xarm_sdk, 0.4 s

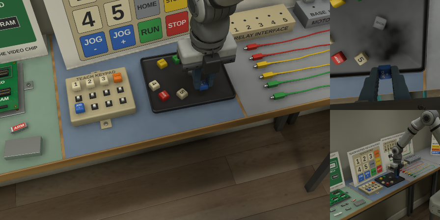R 552 43 58, 1 0 -100, -10 -99 0, 19. Camera 89 281 685, 55 -17 -82, -33 -94 -2
arm.set_servo_cartesian([552.0, 42.8, 57.5, 179.8, -0.3, -5.8])
arm.set_gripper_position(147)

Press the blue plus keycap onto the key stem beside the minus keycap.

arm.set_servo_cartesian([566.7, 139.9, 70.6, 180.2, -0.2, -41.5])
arm.set_gripper_position(0)
